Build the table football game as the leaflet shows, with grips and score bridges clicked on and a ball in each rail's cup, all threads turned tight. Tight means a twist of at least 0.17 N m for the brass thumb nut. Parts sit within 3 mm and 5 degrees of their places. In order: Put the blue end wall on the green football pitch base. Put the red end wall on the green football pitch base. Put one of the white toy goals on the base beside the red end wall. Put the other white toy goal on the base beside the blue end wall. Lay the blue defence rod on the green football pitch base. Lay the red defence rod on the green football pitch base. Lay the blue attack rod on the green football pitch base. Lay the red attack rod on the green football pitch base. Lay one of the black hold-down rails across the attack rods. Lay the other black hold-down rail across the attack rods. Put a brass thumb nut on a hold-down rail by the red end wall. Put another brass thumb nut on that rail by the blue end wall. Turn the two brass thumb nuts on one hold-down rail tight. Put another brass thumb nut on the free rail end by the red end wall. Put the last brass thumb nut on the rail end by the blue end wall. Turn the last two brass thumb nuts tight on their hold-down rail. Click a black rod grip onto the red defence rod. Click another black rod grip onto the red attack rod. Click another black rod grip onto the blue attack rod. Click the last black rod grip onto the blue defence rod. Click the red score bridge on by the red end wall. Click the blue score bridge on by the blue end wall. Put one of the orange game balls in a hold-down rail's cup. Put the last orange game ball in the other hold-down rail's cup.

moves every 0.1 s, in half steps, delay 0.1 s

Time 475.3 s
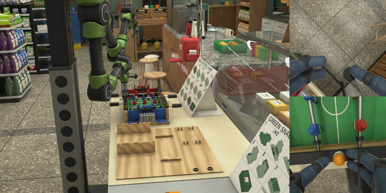C518 R463659768500600500509500400031t500476646i512524647m488523647e440623670 L467594905476594524570500571036t500527629i512474630m488474631e449608828

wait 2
R499478498
R497458499497496499500
R488450507490476498500
R478460514481452495500t500498500i500502500m500503500
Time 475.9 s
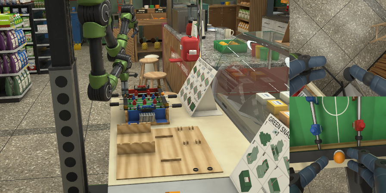C518 R464656768500600500509500400032t500475646i512524647m488524647e440623671 L467594905476594524570500571036t500527629i512474630m488474631e449608828

R470476522474430490500
R465490524469420485500m500502500
R464502522471414482500
R465508520473414479500
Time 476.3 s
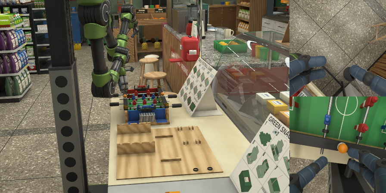C518 R459651771509599487544484411036t500473646i512526647m488526647e443622683 L467594905476594524570500571036t500527629i512474630m488474631e449608828

R469512518477414477500
R470514517478414475500
R471516515481412471500
R473518514483412470500
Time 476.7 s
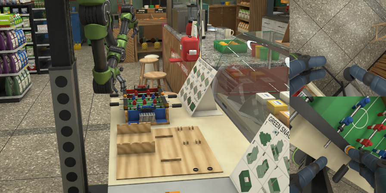C518 R454653775532593483578464449036t500473646i512526647m488526647e442620693 L467594905476594524570500571036t500527629i512474630m488474631e449608828

R474520511487414469500
R476520510490414467500
R476520510496414465500
R477520508500414465500
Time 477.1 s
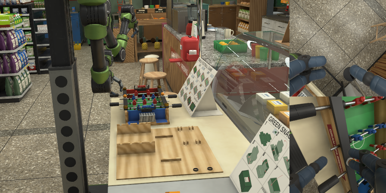C518 R450657778555583499583445499036t500473646i512526647m488526647e438620694 L467594905476594524570500571036t500527629i512474630m488474631e449608827

R478520510505414465500
R479522507506414465500
R480522509511414465500
R480522509515414465500
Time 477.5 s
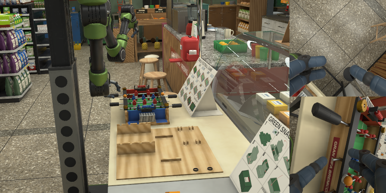C518 R447660780564570533559428537036t500473646i512526647m488526647e437622684 L467594905476594524570500571036t500527629i512474630m488474631e449608828

R481518512521416469500
R482516514525422472500
R481514517525432478500
R482514519525442483500
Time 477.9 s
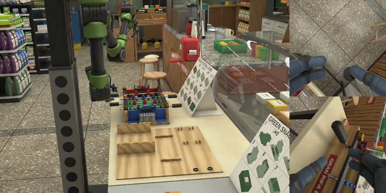C518 R444664784549552570520415549037t500473646i512526647m488526647e440623669 L467594905476594524570500571036t500527629i512474630m488474631e449608828

R487512521521456489500
R492510521516468491500
R496506515509482496500
hold
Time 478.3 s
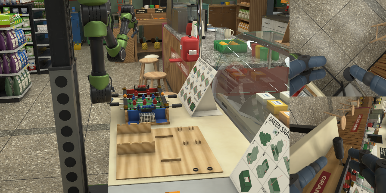C518 R441665788529538588499408540037t500473646i512526647m488526647e441623662 L467594905476594524570500571036t500527629i512474630m488474631e449608828

hold
hold
R500504511
R503510523
